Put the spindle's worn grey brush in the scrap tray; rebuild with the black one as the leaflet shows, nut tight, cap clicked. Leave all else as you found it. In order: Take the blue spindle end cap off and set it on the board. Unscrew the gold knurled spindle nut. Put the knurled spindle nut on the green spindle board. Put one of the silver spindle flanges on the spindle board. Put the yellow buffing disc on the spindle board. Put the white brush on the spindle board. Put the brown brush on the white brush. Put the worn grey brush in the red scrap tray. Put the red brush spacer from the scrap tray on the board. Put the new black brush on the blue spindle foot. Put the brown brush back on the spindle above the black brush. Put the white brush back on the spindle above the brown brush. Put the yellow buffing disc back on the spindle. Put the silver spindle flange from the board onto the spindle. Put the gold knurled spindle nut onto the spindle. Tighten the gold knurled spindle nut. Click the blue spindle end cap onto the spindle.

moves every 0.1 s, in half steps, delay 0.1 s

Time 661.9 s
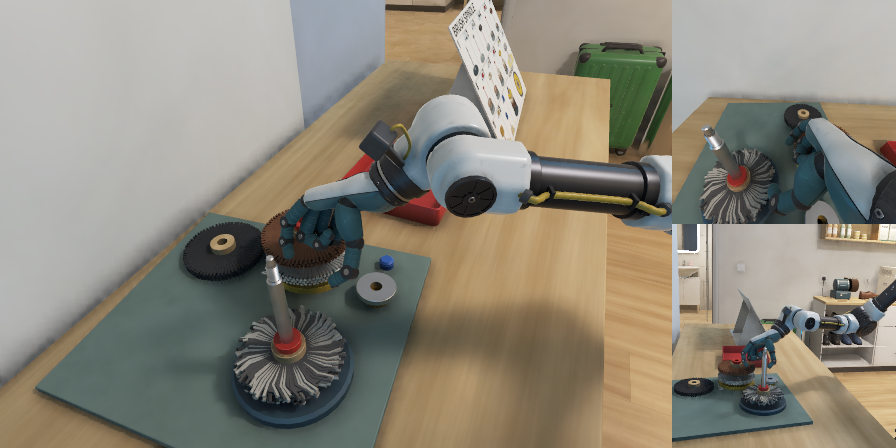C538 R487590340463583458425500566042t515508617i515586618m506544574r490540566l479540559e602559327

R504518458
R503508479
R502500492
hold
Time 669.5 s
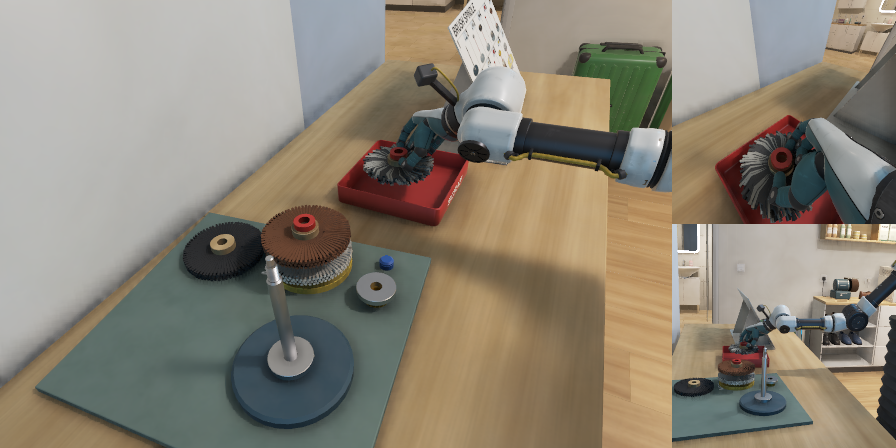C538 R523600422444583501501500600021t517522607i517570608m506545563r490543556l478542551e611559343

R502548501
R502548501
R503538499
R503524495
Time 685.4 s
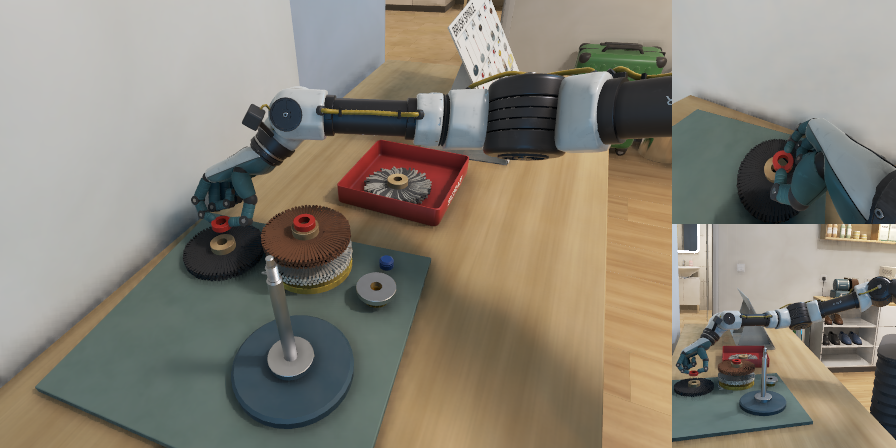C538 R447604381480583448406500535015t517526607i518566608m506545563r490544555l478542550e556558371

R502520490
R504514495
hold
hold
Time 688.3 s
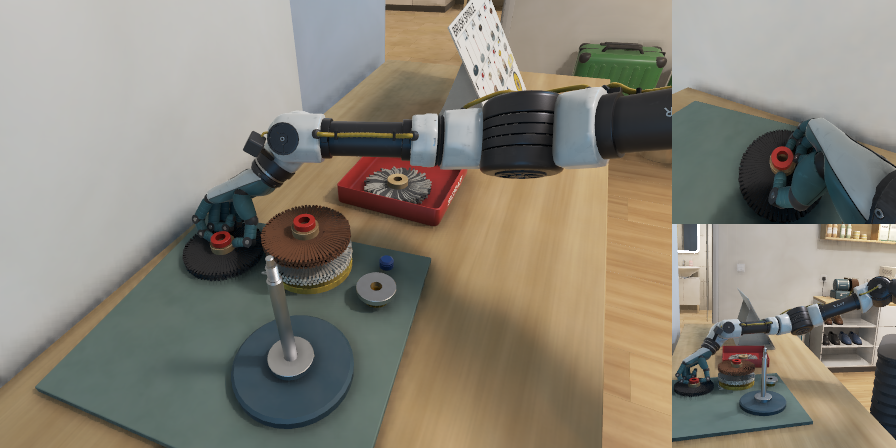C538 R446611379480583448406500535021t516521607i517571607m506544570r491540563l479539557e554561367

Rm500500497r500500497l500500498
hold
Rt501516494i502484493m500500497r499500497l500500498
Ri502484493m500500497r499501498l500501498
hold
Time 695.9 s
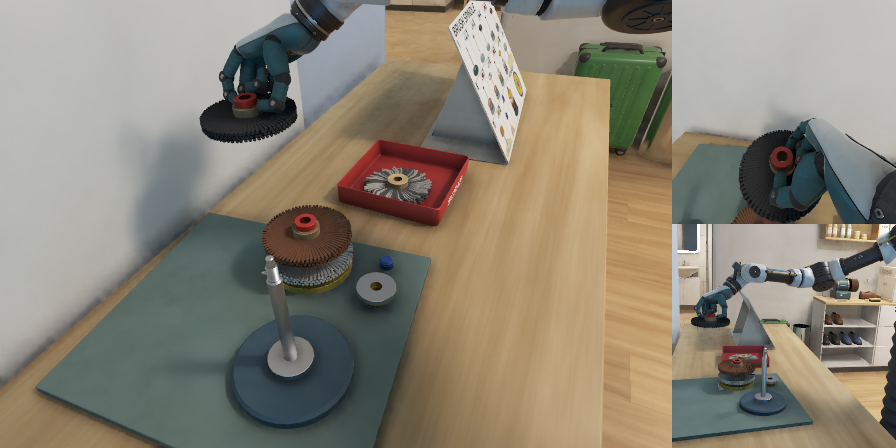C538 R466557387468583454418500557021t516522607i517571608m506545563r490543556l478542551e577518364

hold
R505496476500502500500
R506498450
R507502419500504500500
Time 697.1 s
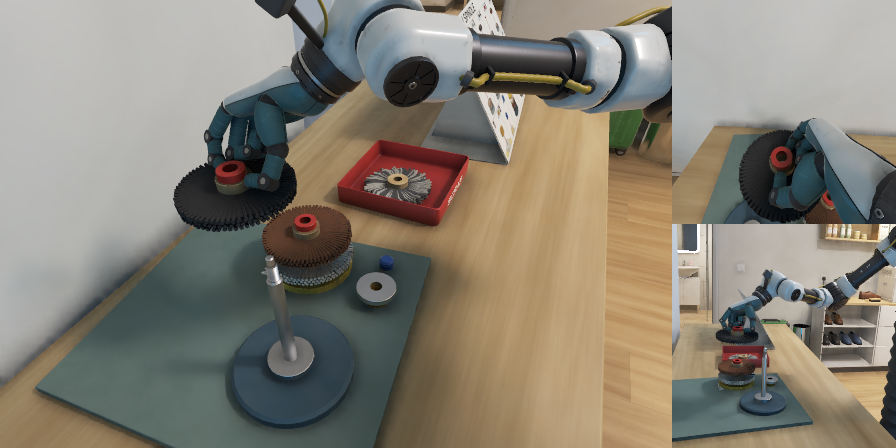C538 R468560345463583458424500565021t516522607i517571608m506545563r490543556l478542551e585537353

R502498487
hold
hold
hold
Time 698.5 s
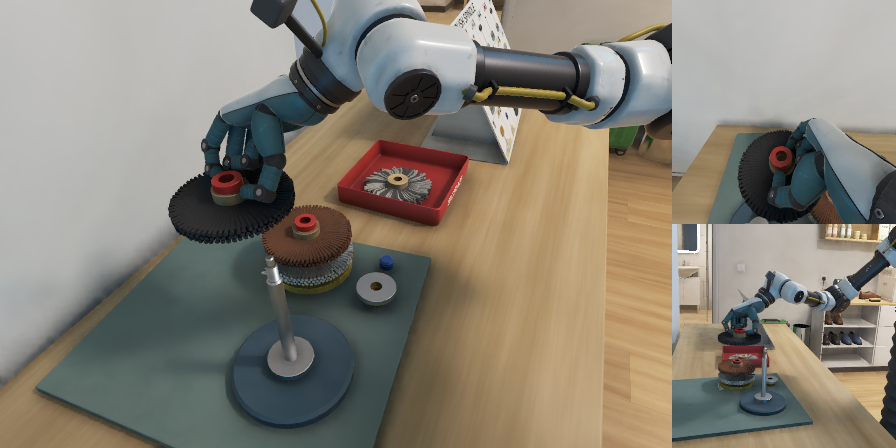C538 R469561341463583458425500566021t518521607i517570608m506545563r490543556l478542551e585540349

R544498426
R543500427t500517494
R534500441
R522508464
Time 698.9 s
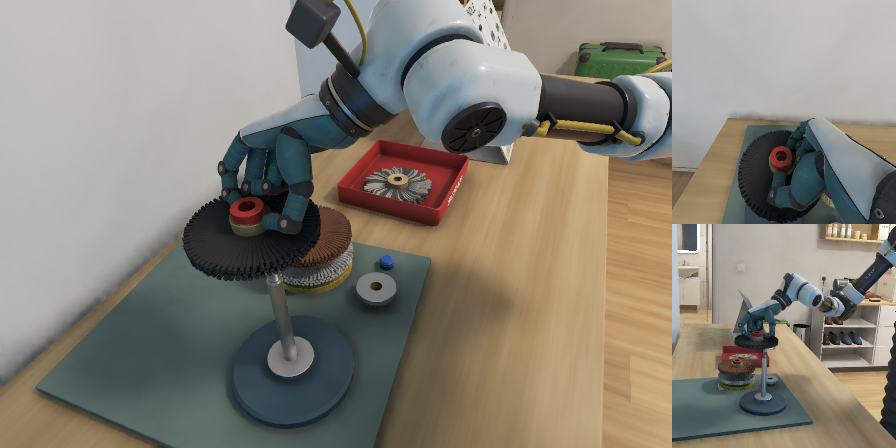C538 R477561328463583458425500566021t518521607i517570608m506545563r490543556l478542551e590546343

R510516483
R505520494
R501522498
R501528498
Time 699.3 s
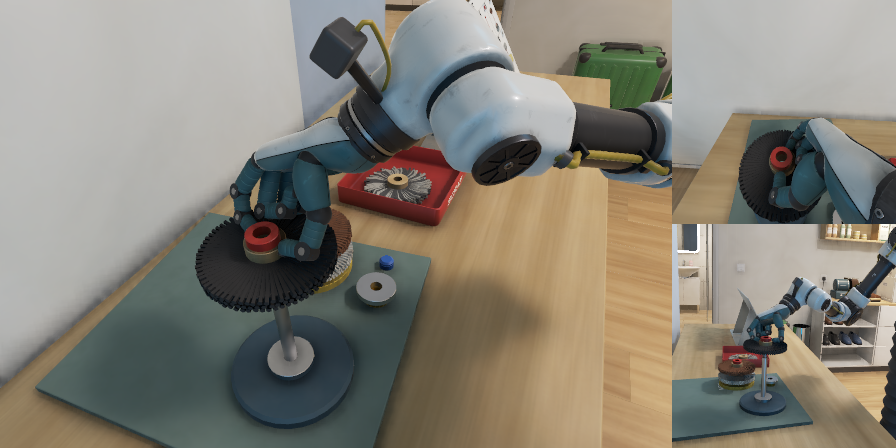C538 R480565323463583458425500566021t517522607i517570608m506545563r490543556l478542551e593550339

R501536498
R502542496
R501550498
R501564498
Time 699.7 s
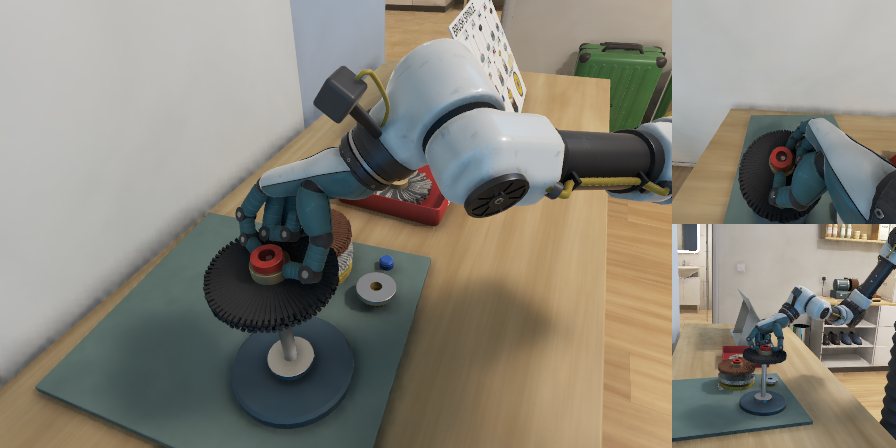C538 R479572323463583458425500566021t516522607i517571608m506545563r490543556l478542551e595551336

R501578498
R501590498
R502592496
R502578496
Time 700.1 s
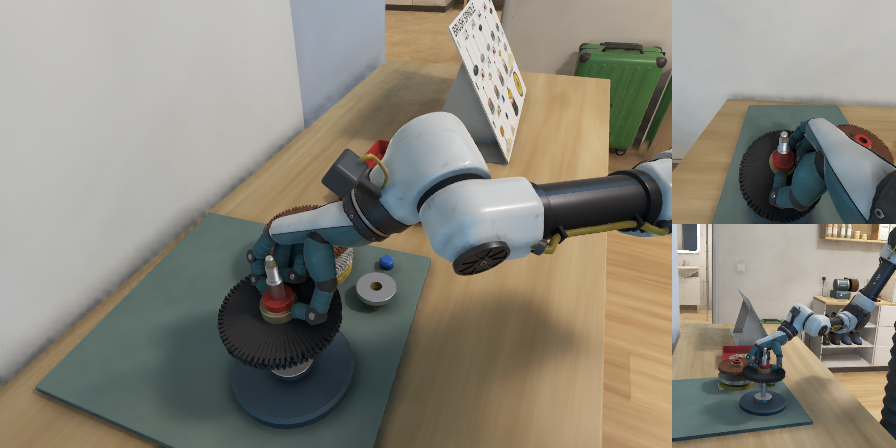C538 R479588323464583458425500566021t516522607i517571608m506545563r490543556l478542551e597554331

R501560498
R501540498
R501524498
hold
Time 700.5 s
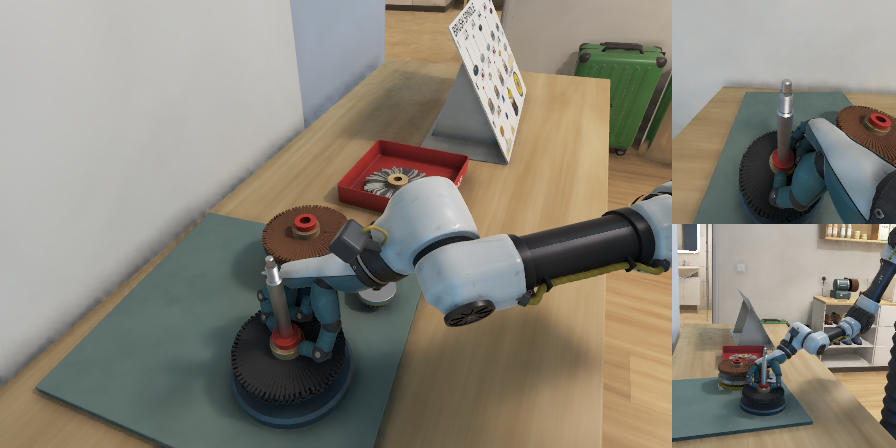C538 R479603323463583458425500566021t516522607i517571608m506545563r490543556l478542551e597556326

hold
hold
R501498498
Rt501513496i502488496
Rt501504499i501496499
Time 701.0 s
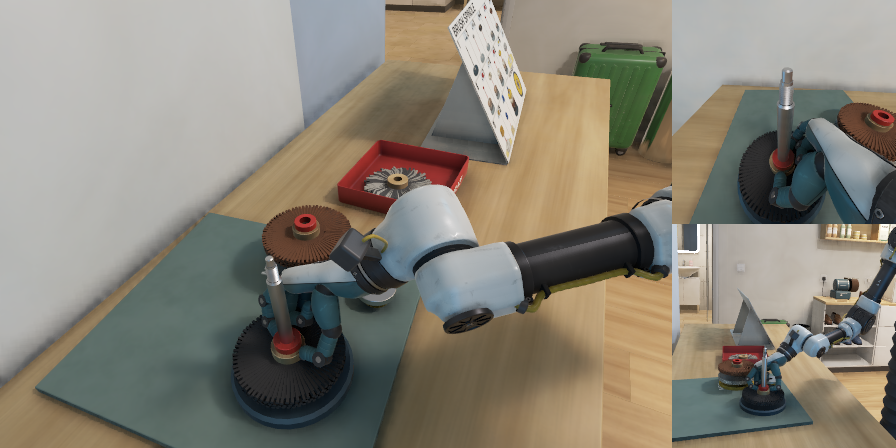C538 R479604323463583458425500566021t516522607i517571608m506545563r490543556l478542551e596556325

R501498498500498500500t500499500i500501500
Rt499496500i499503500
R501496498500500500500t497495501i499505500
Rt498487508i498513509m500499505r500498504l500500503
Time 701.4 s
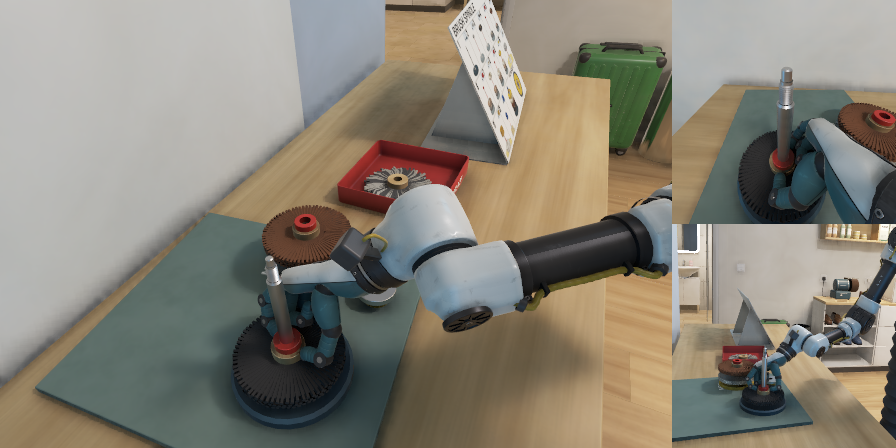C538 R479604323464583457424500565024t516519607i516573608m506545563r490543556l478542551e596556326

R503496499t499490509i499510509m500498507r500499503l500499503
R510488507t499491509m500498508r500498507l501498506
R520484518t499494505i500507504m500500506r500499504
R529468536i499506502m500501504r500500504l500500503
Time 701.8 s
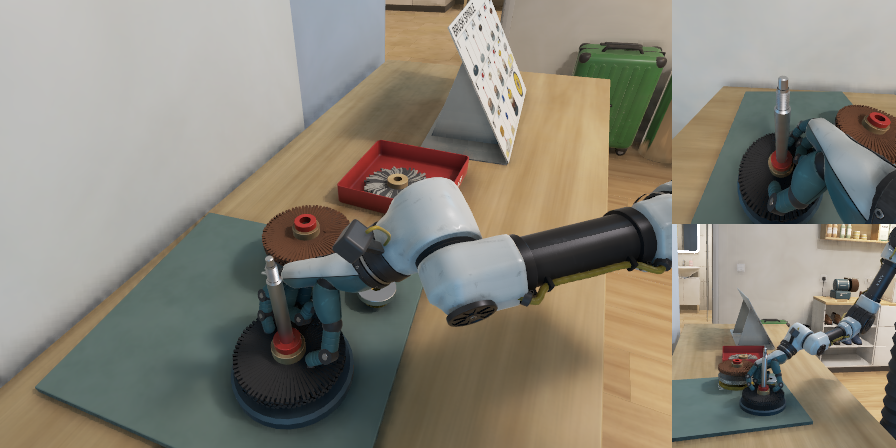C538 R481602324463583458424500565039t516509617i515583617m506543571r490541561l479540556e597556327

R533450551i499502501r500500502l500500502
R527446566t500501499i500499499r500500502l500500502
R513450575t500502499m500500501
R503458583r500499502
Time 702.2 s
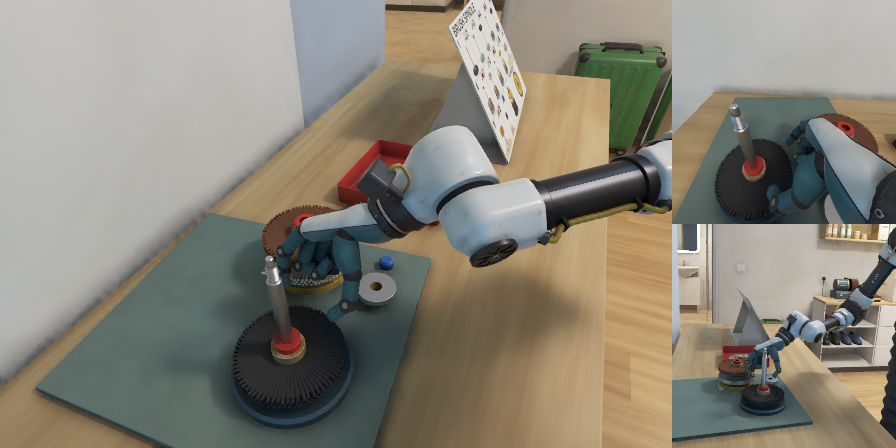C538 R486593336463583458424500566043t515507618i515586618m506544573r490541564l478540559e603551341

R498464590
R498474594
R499482597
R499490590
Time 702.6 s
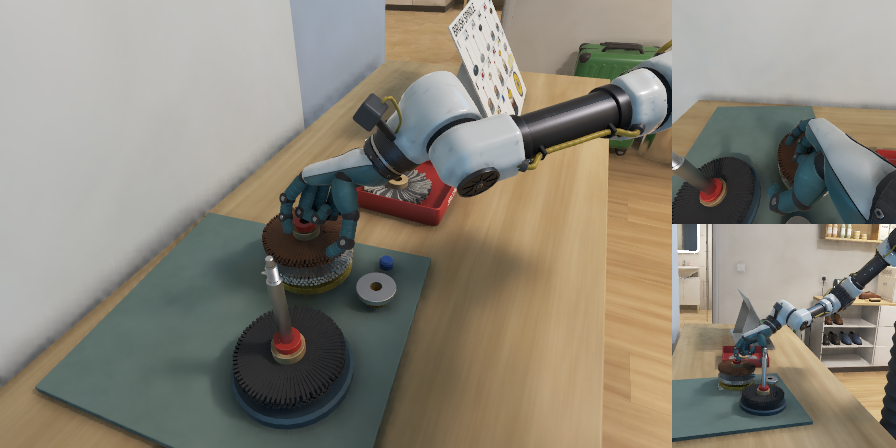C538 R486587355464583457424500565041t515508617i515586618m506544574r490540566l478540559e603539358

R498494583
R500498566
R499498544
R501498521
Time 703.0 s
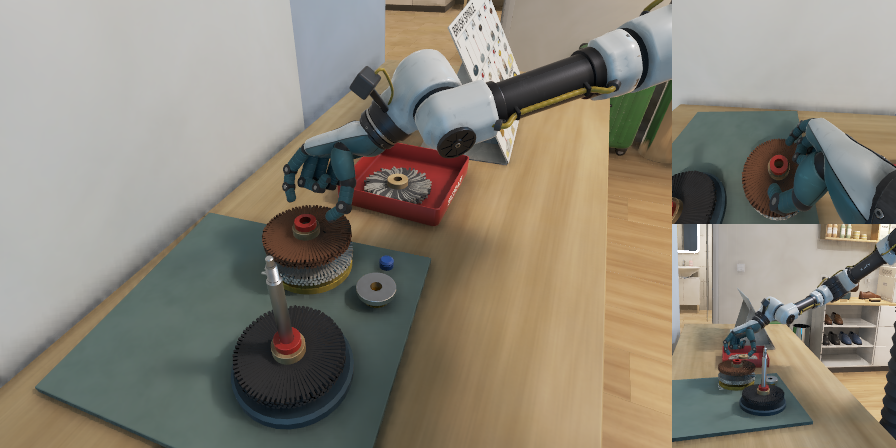C538 R485587371464583457424500565041t514508617i515586618m506544574r490540566l478540559e601530365

hold
hold
hold
R497510492t501505492i500494492
R494520488
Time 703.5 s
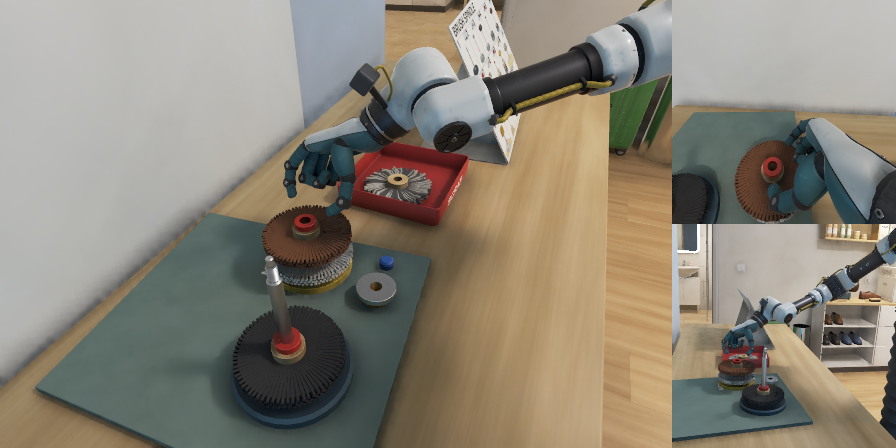C538 R485587373463583457424500565041t514508617i515586618m506544574r490540566l478540559e600529366

R493528486t501504493i501495493
R493528486502500501500t501504495i501496496
R493526488t501504497i501496498
R494522490t501505498i501496499
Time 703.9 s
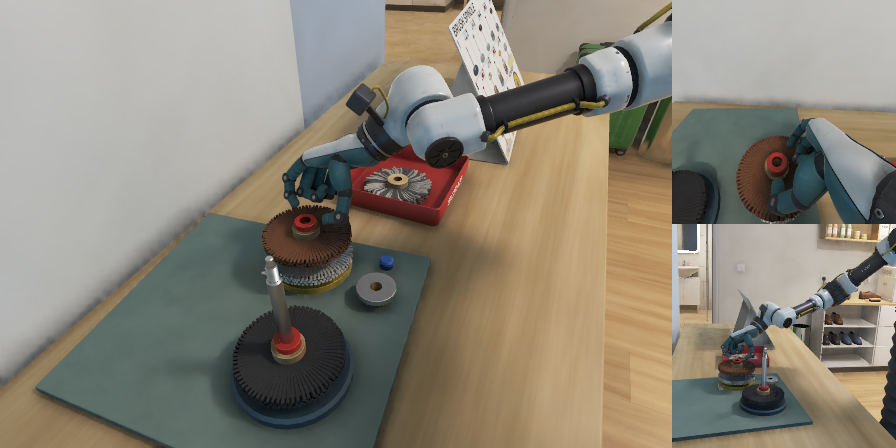C538 R484593371463583458424500565032t516514609i516578609m506544574r490540566l478540559e598535361

R495516491t500505499i500495500
R497510492t500505500i500495500
R500502496i500495500
Rt500498500i500498500
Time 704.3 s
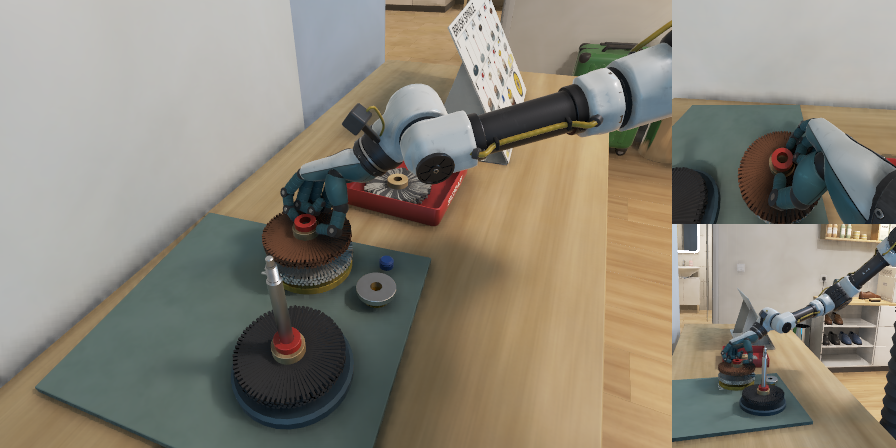C538 R482597369463583458424500565023t516520606i517572608m506544574r490540566l478540559e596538357

Rt500503499i501495498m500500499r500500499
Rt501510497i502489495m500500497r500500497l500500498
Rt501516496i502486494l501500497
Rm500500497r500500497
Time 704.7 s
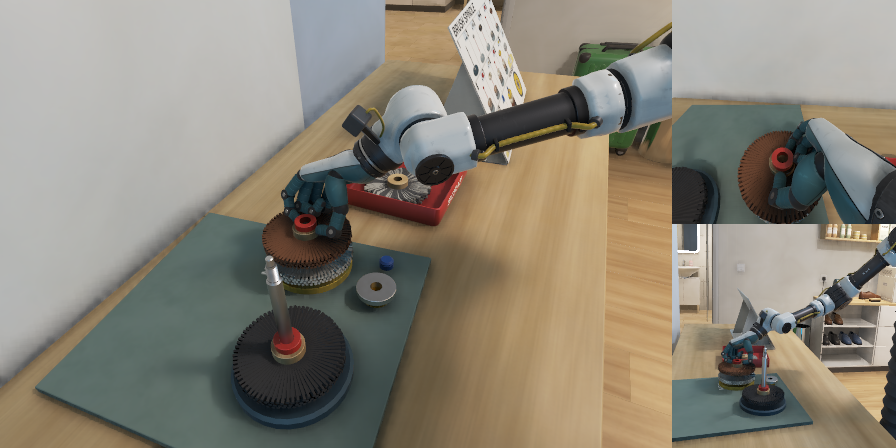C538 R483597370463583458424500565021t517521606i517570607m506544572r490540564l478540558e596538356

Rt501517495i503485494m500500497r500500497l501501498
R502494496m500500497r500500497l500500498
R500478496i503484494m500500497r500500497l500500498
R500454491t501516494m500500497r500500497l500500498
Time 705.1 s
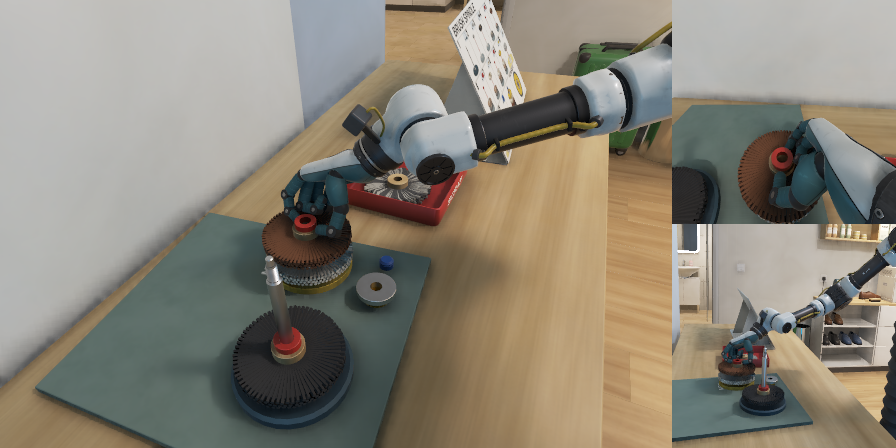C538 R483597369463583458424500565020t516521607i518570608m506544569r490540561l479540555e596538357

R498428472
R497412450m500500497r500501498l500501498
R496406434
R497406428
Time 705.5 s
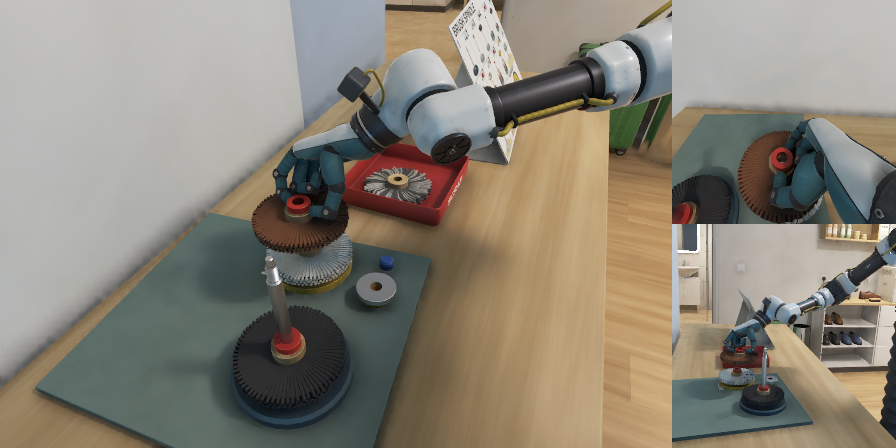C538 R482582363463583458425499566020t516522607i518570608m506544565r491541558l479541553e599533362

R495410427m500501498r499501499l500501498
R495418431
R496432443
R499452460t502516494r500501499
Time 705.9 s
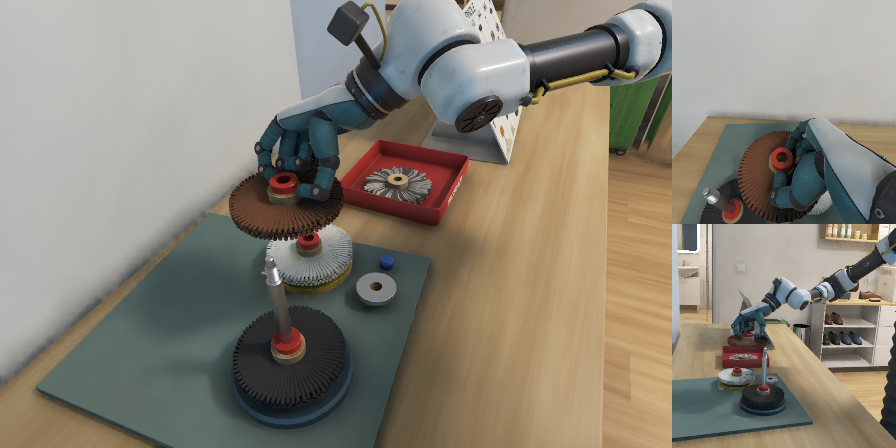C538 R481565349463583458425499566021t516522607i518570608m506545563r490541557l478542551e599530365

R499474479
R500488491
hold
hold
hold
